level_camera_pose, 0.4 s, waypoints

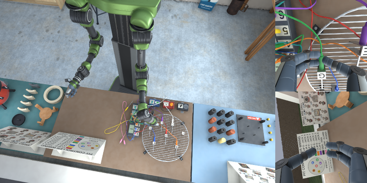R -550 1277 524, -46 57 -68, 16 81 57, 22, tips 0 -20 129, 12 20 131, -12 19 131. L 106 1467 355, 0 100 2, 96 0 -28, 4, tips 0 11 126, 12 -10 130, -12 -10 130. Base. Camera 2389, 0 91 41, 100 0 0
R363819381454557432516581557022t500500500i500500500m500500500 L526867339500600502596500472004t500500500i500500500m500500500 B500500500

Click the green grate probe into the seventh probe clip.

Ri500501500 L526867339500600502596500472016t500509503i500491501m500491500
